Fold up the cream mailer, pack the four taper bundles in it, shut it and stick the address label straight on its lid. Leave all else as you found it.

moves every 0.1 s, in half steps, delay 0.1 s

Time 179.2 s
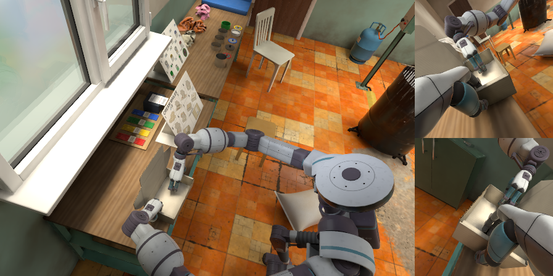C550 R499825435502600503467503405054t522520653i529596654m506592654e604794497 L474822383504599510472511405005t522443650i530420654m505416652e540754278

L497496499511500495500t503480491
L497496499507500497500
L496498502m500504499
Lt502480491i499516496
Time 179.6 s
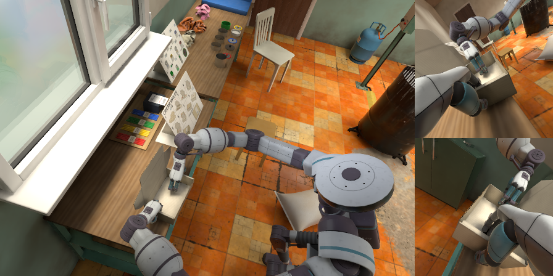C550 R499825435502600503467503405054t522520653i529596654m506592654e604794497 L474822383506599516473517405004t523443650i531420654m506416653e540756277

hold
Ri501493500
Lt502479490i499517494m500506498
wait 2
R503524505t500505499i500495500m500501500 L499500503496500502500
R503516507t500501500i500499501m500505501 L499500503493500503500
R503508507t500495500i500504501m500509501 L500502504489500505500e495476509
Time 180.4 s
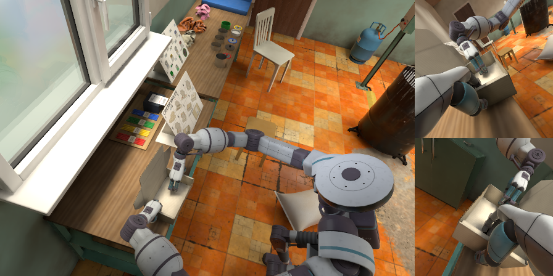C550 R499825435502600503467504406055t522520653i529597654m506593654e604794497 L474822383505599513473514405004t522443650i530420655m506416653e540755277

R504498509t499494500i500505500m500509500 L500504504488500503500
R504480509t499494500i501505500m500508500 L500504504488500503500
R505456506t500497500 L501508502488500503500
R505422502i500501500m500501500 L502508499487500506500
